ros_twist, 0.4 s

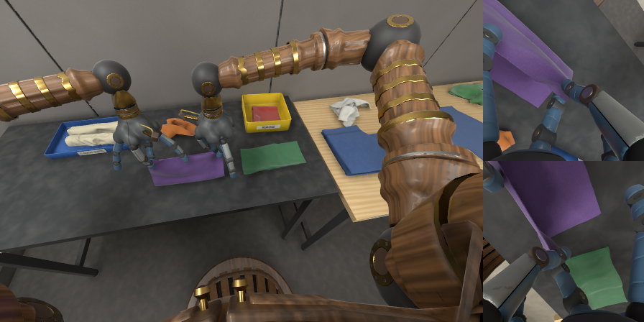R 552 -3 106, -1 0 -100, 33 -94 0, 0, tips 0 3 175, 115 0 177, -16 -7 175, -115 0 177. L 535 233 115, -26 -1 -97, -97 4 26, 0, tips 0 9 182, 116 0 177, -2 -9 183, -116 0 177. Base. Head -10 54. Camera 109 -11 649, 58 -10 -81, -17 -99 0

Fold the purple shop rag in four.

right_twist: {linear: {x: 0.089, y: 0.005, z: -0.063}, angular: {x: 0.01, y: -0.01, z: -0.05}}
right_gripper: {position: 0.000}
right_thumb: {thumb_x: 0.000, thumb_y: 0.000, thumb_z: 0.000}
right_index: {index_x: 0.000, index_y: 0.000, index_z: 0.000}
right_middle: {middle_x: 0.000, middle_y: 0.000, middle_z: 0.000}
right_ring: {ring_x: 0.000, ring_y: 0.000, ring_z: 0.000}
left_twist: {linear: {x: 0.089, y: 0.008, z: -0.060}, angular: {x: 0.01, y: 0.28, z: 0.02}}
left_gripper: {position: 0.000}
left_thumb: {thumb_x: 0.000, thumb_y: 0.000, thumb_z: 0.000}
left_index: {index_x: 0.000, index_y: 0.000, index_z: 0.000}
left_middle: {middle_x: 0.000, middle_y: 0.000, middle_z: 0.000}
left_ring: {ring_x: 0.000, ring_y: 0.000, ring_z: 0.000}
cmd_vel: {linear: {x: 0.000, y: 0.000}, angular: {z: 0.000}}
head: {pan: 0.00, tilt: 0.00}
